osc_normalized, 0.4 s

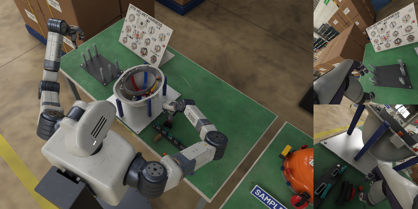R 578 -47 796, 1 0 -100, 26 97 0, 17, tips 15 25 124, 15 69 125, 7 44 74, -10 40 66, -21 39 60. L 599 551 1094, 0 0 -100, -96 -26 0, 55, tips 15 -12 125, 24 -82 126, 6 -82 125, -10 -40 66, -22 -39 59. Base. Camera -177 -377 2113, 50 27 -83, 47 -88 0

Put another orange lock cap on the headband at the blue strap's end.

[0.005, -0.005, -0.103, -0.006, 0.013, 0.014, 0.87, 0.001, 0.034, 0.000, 0.001, -0.031, 0.001, 0.000, 0.000, 0.000, 0.000, 0.000, 0.000, 0.000, 0.000, 0.000, 0.000, 0.000, 0.000, 0.000, 0.000, 0.000, -0.15, 0.000, 0.000, 0.000, 0.000, 0.000, 0.000, 0.000, 0.000, 0.000, 0.000, 0.000, 0.000, 0.000, 0.000, 0.000, 0.000, 0.000, 0.000]
